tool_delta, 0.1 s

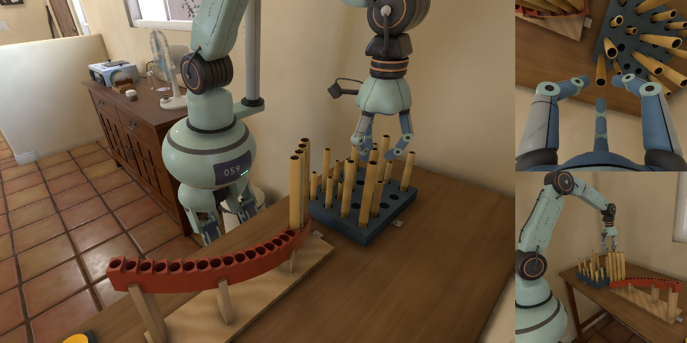R 217 286 519, 0 100 0, 85 0 53, 38, tips 0 -27 146, 23 13 147, -23 13 147. Base. Camera 520, -3 52 85, 100 7 0

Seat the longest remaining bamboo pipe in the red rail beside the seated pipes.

R500500503500500500501t500500500i500500499m500500500 B500500500
